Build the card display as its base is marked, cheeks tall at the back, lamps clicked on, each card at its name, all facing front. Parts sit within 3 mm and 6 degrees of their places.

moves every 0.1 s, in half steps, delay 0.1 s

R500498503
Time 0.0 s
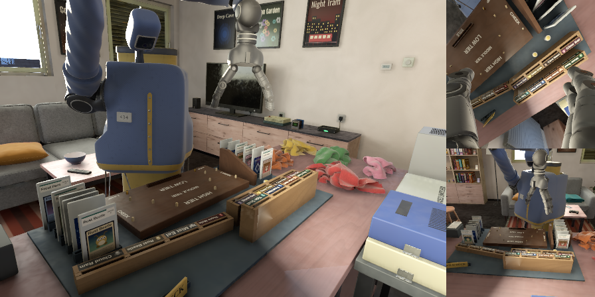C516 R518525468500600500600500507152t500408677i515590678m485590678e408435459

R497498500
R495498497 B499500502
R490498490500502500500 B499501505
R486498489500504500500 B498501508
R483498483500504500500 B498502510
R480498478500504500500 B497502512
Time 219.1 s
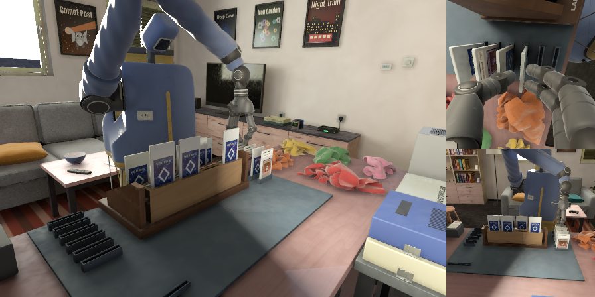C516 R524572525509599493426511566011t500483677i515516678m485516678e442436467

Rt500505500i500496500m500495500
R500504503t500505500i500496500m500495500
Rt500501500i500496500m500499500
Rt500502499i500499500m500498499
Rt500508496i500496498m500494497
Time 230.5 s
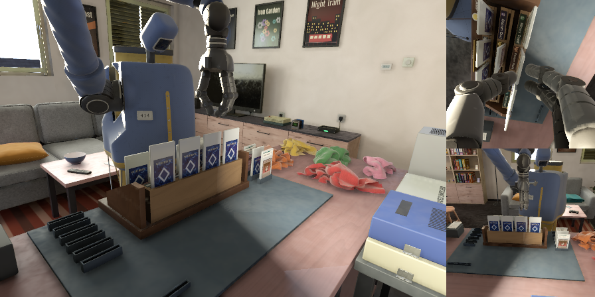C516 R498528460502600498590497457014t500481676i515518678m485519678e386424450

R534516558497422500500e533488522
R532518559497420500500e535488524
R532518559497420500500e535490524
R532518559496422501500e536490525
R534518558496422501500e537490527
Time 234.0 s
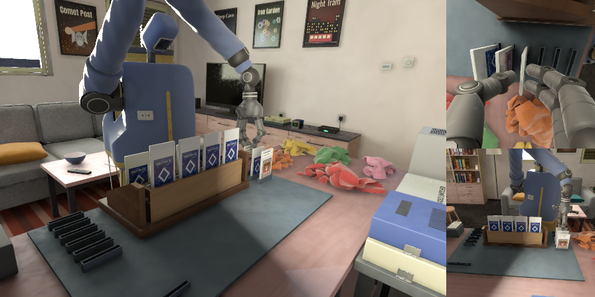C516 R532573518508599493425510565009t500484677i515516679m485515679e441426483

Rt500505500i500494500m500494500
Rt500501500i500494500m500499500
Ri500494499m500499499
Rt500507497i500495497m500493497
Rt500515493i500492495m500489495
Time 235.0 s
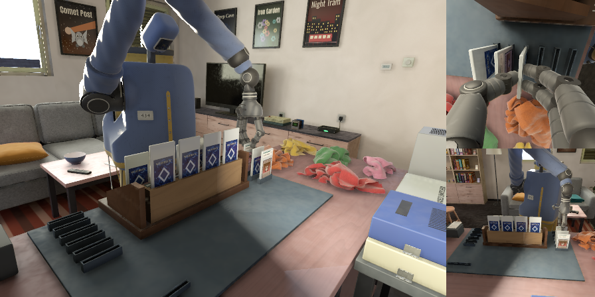C516 R532568518508599493425511565002t500487676i515512678m485511678e439424483

R501394502e449456523
R500378500e442452527
R496368498501504502500e436454529
R491366492501510502500
R482370481501520502500
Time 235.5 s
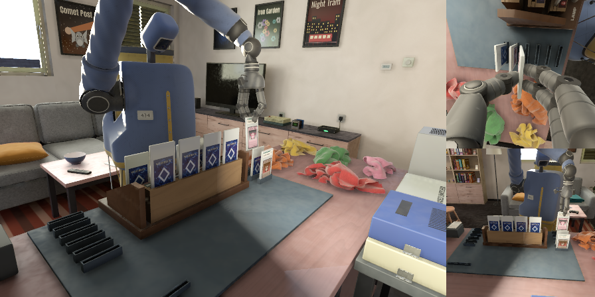C516 R532537517508599493427510568001t500488676i515512678m485511678e422412490

R471376467500534503500
R457394453500550503500e435472509
R442418439501566502500e436480490
R434448428503576503500e441492468
R430474423503580503500e449504453
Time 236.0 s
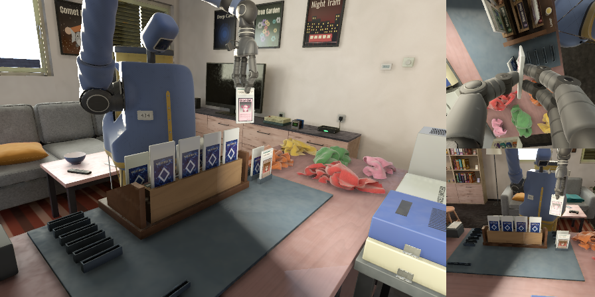C516 R519513504503600492466508594001t500488676i515512678m485511678e405405488

R431490422503582503500e452512447
R431496425503580503500e449514443
R431496425504580502500e446516443
R431496425503580500500e442518444
R430496423501580502500e440520445
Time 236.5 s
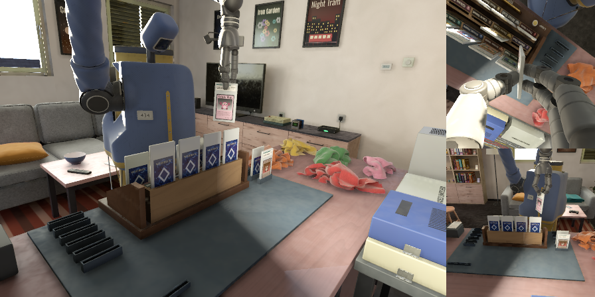C516 R501511483499600496536504593001t500488676i515512678m485511678e389409473

R430496423501580502500e440522448
R431494425500580500500e434522450
R432494426502580499500e432522457
R431492427502580499500e426506485
R430494426502578499500e424504492
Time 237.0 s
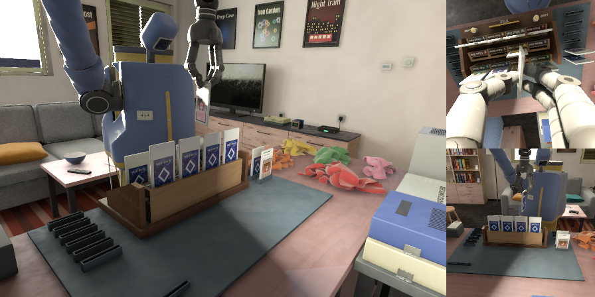C516 R483509463499600500589501546001t500488676i515512678m485511678e370414462

R431492427499578498500e426512482
R431494425499578498500e428508494
R431498425499578498500e430506500
R431504427499578498500e432518489
R433526430497576497500e435536465
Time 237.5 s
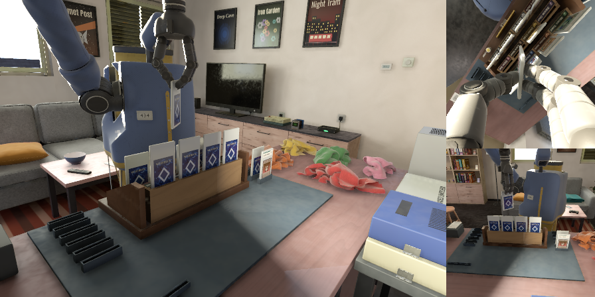C516 R464509443502600500597498477001t500488676i515512678m485511678e351417460

R437562432496572498500e442550447
R450592445497558500500e454558440
R465614464497540500500e470562437
R481616482497524500500e483560441
R491606495497512500500e494552448
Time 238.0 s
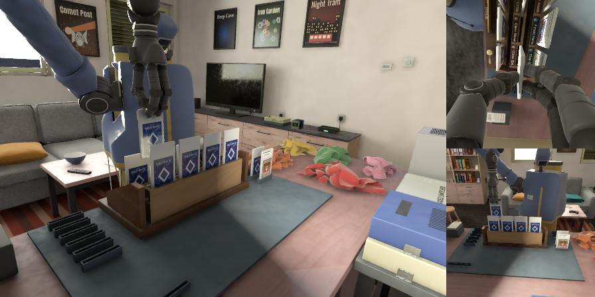C516 R452533430503600497577496436001t500488676i515512678m485511678e340431445

R497586500e500542459
R500560503500502500500e502530470
R500532503
R500510503
hold
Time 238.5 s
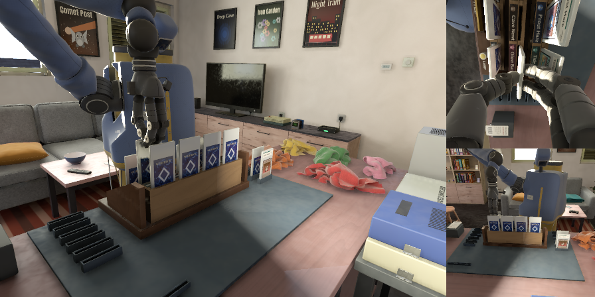C516 R452547429503600497575496434001t500488676i515512678m485511678e341437439

hold
R503500503
R501506504498498501500
R498508504498496501500
R498508504
R498508504497498500500
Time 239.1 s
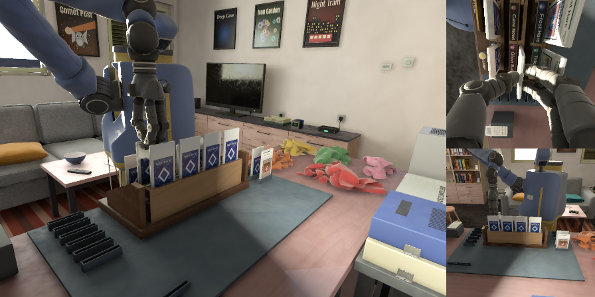C516 R451549429503600497576496435001t500488676i515512678m485511678e341438438

R499510506
R501508504t500515493i500486494m500485493
R501508502
R501508502
R500510503
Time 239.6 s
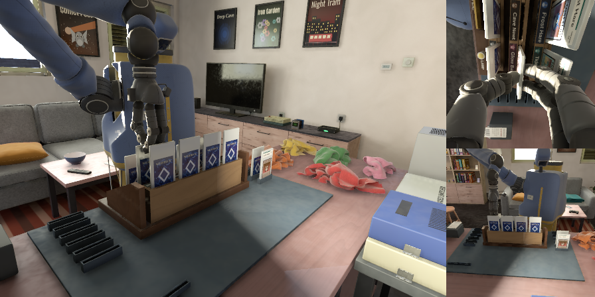C516 R451552429503600496576495436001t500488676i515512678m485511678e342439437

R501510504
R501510504
R503508503
R501506502
hold
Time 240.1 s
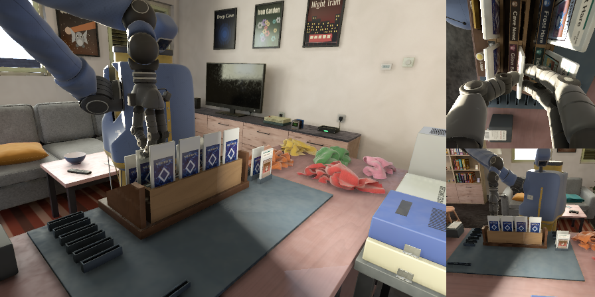C516 R451555430503600496576495436001t500488676i515512678m485511678e342441436

hold
Rt500512495i500489495m500488495
Rt500505498i500496498m500495498
Rt500499500i500501500m500501500
R500500503t500498500i500502500m500502500
Rt500497500i500503500m500503500
Rt500496500i500504500m500504500
hold
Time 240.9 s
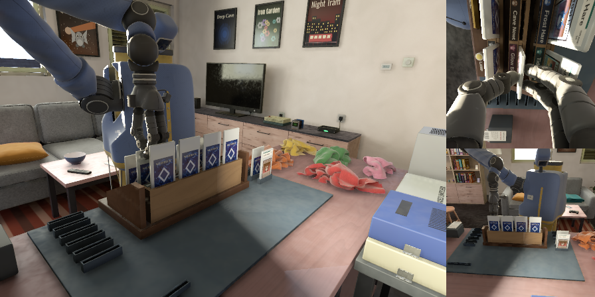C516 R451556430503600496576495436008t500484676i515515678m485515678e342441435

Rm500503500
Rt500498500
hold
hold
hold
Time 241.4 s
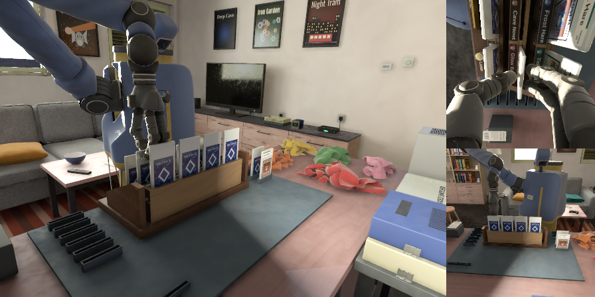C516 R451556430503600496576495436014t500481676i515518678m485517679e342441435

R501490504t500498501i500502500m500503500e498494504
R501480504e496490508
R503464503t500498500i500502500e494488512
R503450503t500500499i500499500m500499500e491484518
R506428508501494502500t500501500i500499500e494472528
R515416516501486502500t500501500e503462536
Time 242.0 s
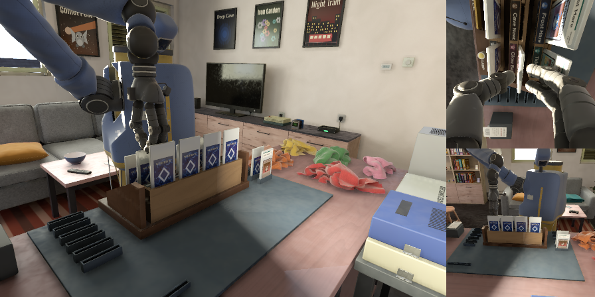C516 R451545430503600496577495437017t500480676i515519678m485519679e341436440

R536428532500468503500
R554454551500448503500
R570478564500432503500
R577494569500426503500e571474515
R579502572500422503500e578474519
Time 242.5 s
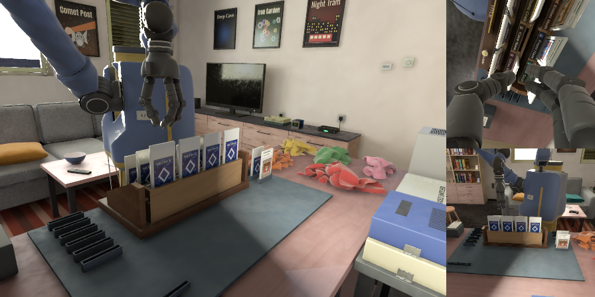C516 R465535442502600497598498479016t500480677i515518678m485518678e354427447

R579502575500420503500e578478519
R578502574500420500500e576482518
R579500572500422500500e576482521
R579502572500422500500e579484524
R580502574501422502500e580486528
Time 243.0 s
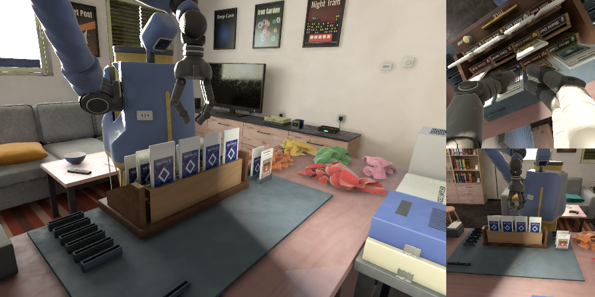C516 R484536459501600497591500542016t500480677i515518678m485518678e376420454

R579500575501422502500e579486531
R578500574500422500500e577486535
R579500572500420500500e577486538
R579502572500420500500e578488542
R579502572503422500500e577490548
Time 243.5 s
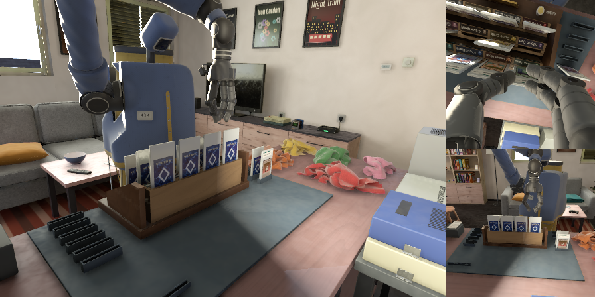C516 R504537478501600498540502591016t500480677i515518678m485518678e398415466

R579502572503422500500
R579500572502420499500
R579502575500420500500
R578504574500422500500e574496566
R579512572502424499500e574500566
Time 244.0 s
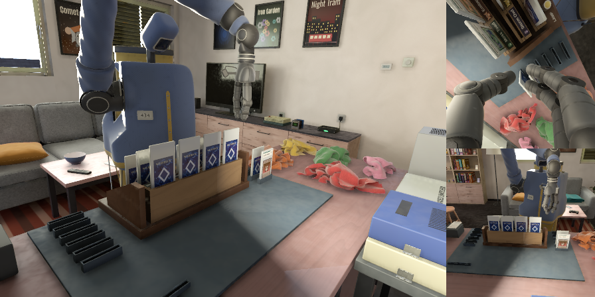C516 R525538497500600499470501595016t500480677i515518678m485518678e419413482

R570538564502430499500
R560570555502438499500
R540590537502458499500
R522592521502478499500e558556458
R508572509500492497500e541560433
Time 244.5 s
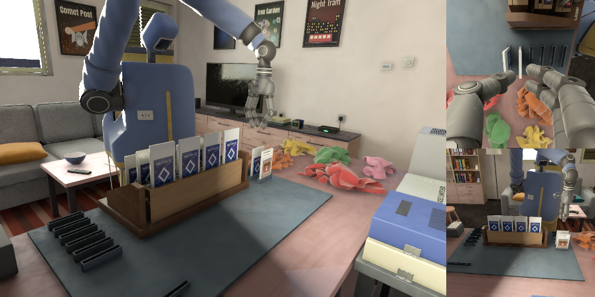C516 R540553510499600500427499568016t500480677i515518678m485518678e438421488

R500548503e527552435
R497522503e513528461
hold
hold
hold
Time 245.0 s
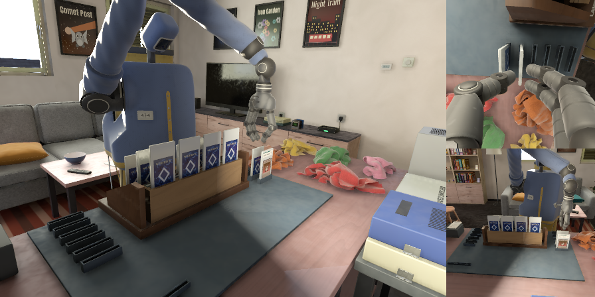C516 R540562511500600500425500567016t500480677i515518678m485518678e441427479

hold
hold
R499498498
hold
hold
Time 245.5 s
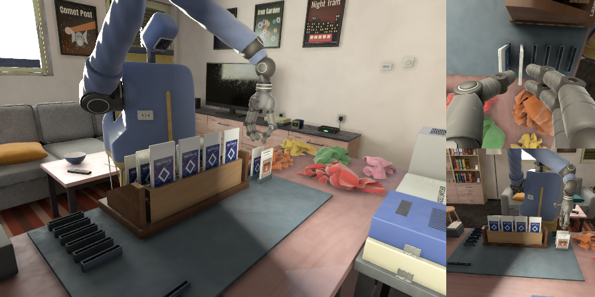C516 R540562511500600500425500567016t500480677i515518678m485518678e441427479

hold
R498514501500498500500
R498530501
R500540503
R498538504t500504500i500495500m500495500
R498532504t500505500m500494500
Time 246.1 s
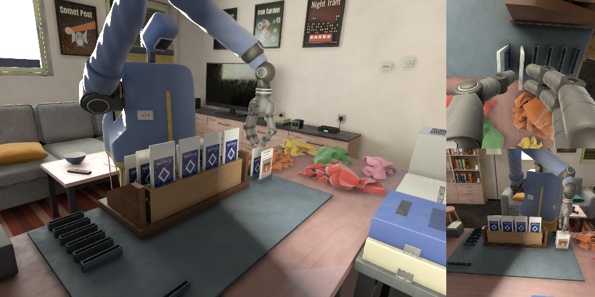C516 R540568511500600500425500566016t500480677i515518678m485518678e444431477

R498522501t500505500i500494500m500494500
R498512501t500505500i500494500m500494500
Rt500505500i500494500m500494500
Rt500501499i500499499m500498499
Rt500507497i500495497m500494497
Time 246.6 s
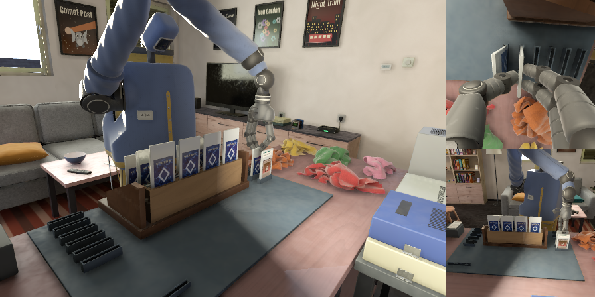C516 R540573511500600500425500566004t500485677i515512679m485512679e446433476

Rt500514493i500490495m500490495
Rt500518492i500487494m500487494
R500494503
R500478503i500487494m500486494
R498460501e482480512
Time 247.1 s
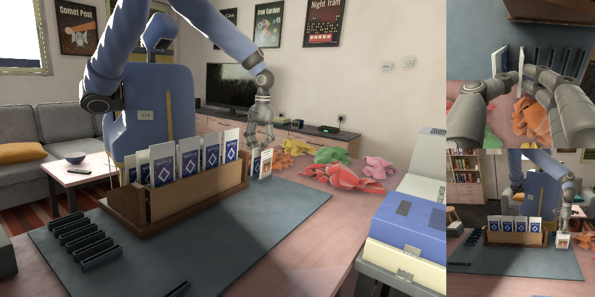C516 R540572511500600500425500566001t500487676i515511678m485511678e445432477

R497436500i500487495
R496418501
R489398496
R478386489e438448519
R461386477501498502500e425446515
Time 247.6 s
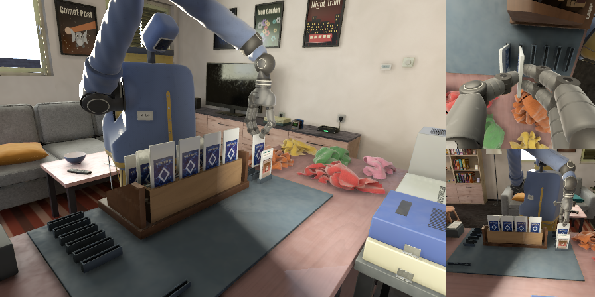C516 R538550509501600500425500566001t500487676i515511678m485511678e434422481

R444396466e414452505
R425418452e407460490
R412438442503500503500e403468478
R402464436e404478470
R397486434501500504500e405488466
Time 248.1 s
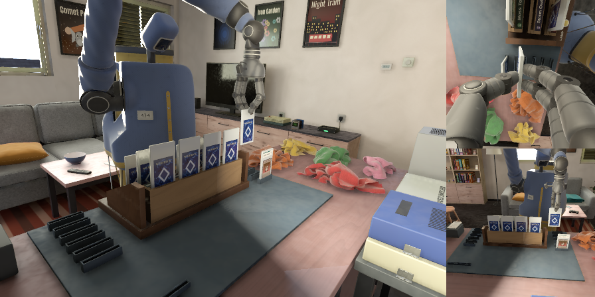C516 R521531498500600501424499565001t500487676i515511678m485511678e408411478

R400514437e417498461
R411536444501498504500e433506456
R436560459e468516457
R465570476e498522460
R487562493e516522472
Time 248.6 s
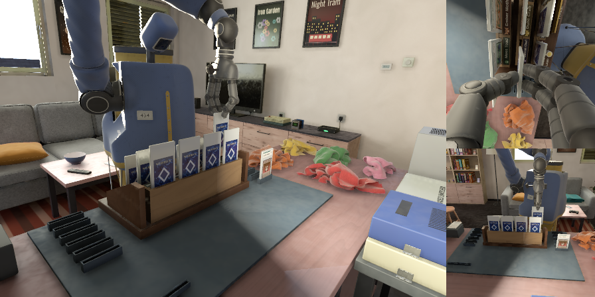C516 R499539484498600503424497564001t500487676i515511678m485511678e394414467

R498540501e516516482
R500520503e510510490
R500504503e503504495
Re502502499
hold
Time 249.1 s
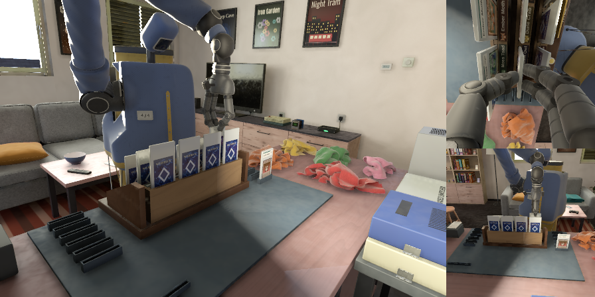C516 R498547483498600502424497564001t500487676i515511678m485511678e396416465

hold
hold
R503498503
R504498505
hold
R501498504
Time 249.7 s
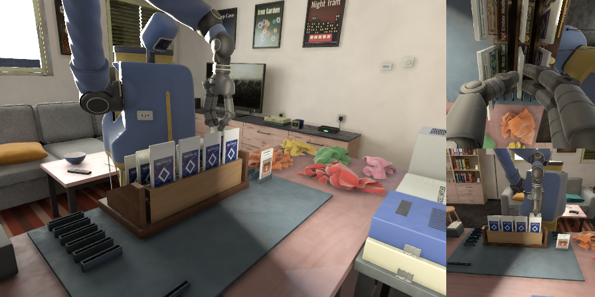C516 R499547483498600502424497564001t500487676i515511678m485511678e396416465

hold
hold
R503500503
R501506502500502500500
R500510503
R500510503
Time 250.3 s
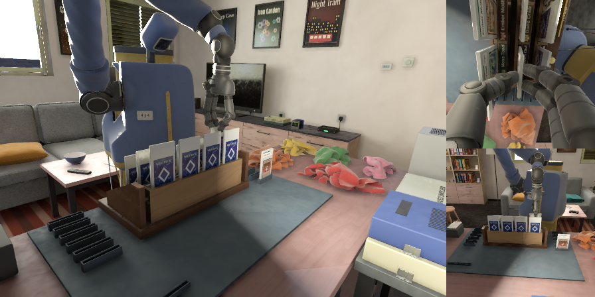C516 R499548483498600502424497565001t500487676i515511678m485511678e397416464

R500510503
R500510503499500498500
R500510503
R501510504
R501510504497500500500
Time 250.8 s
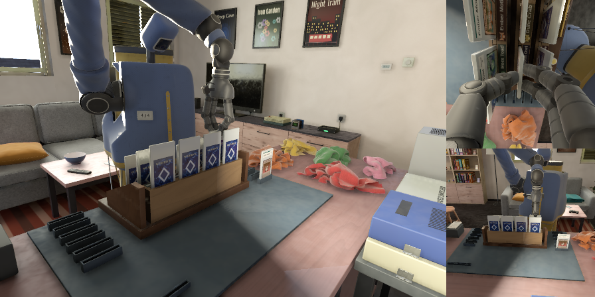C516 R498551483498600502424498565001t500487676i515511678m485511678e397418463

R501510502
R500510503
R500510503
R501508502
R503504503
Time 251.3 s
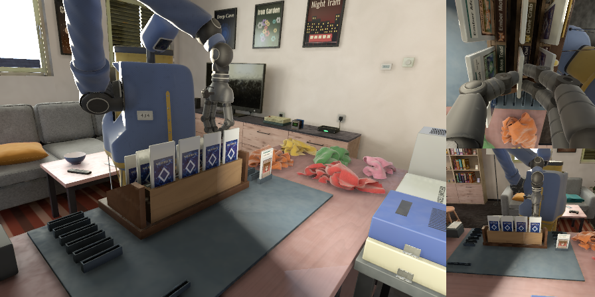C516 R498555483499600501424498565001t500487676i515511678m485511678e399418462

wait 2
R501500502
Rt500512495i500490496m500490496
Rt500504499i500497499m500496499
Rt500499500i500501500m500501500
Rt500498500i500502500m500502500
Rt500497500i500503500m500503500
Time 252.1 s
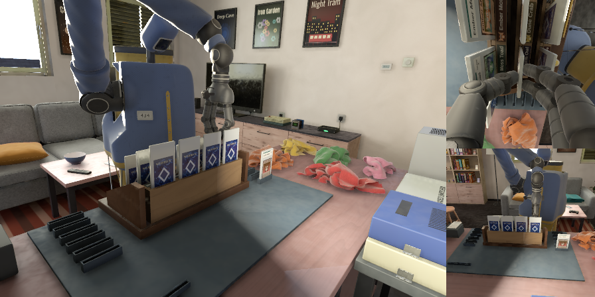C516 R498555483499600501424498565006t500485677i515513678m485513678e399419462

Rt500496500i500504500m500504500
Rt500495500i500504500m500505500
Rt500498500
Rt500499500
hold
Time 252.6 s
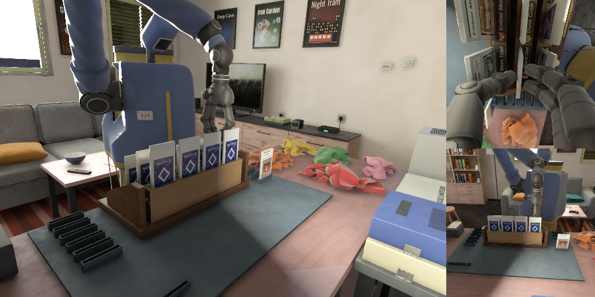C516 R498555483499600501424498565014t500481677i515517678m485518678e399419462

hold
hold
R501498502
hold
hold
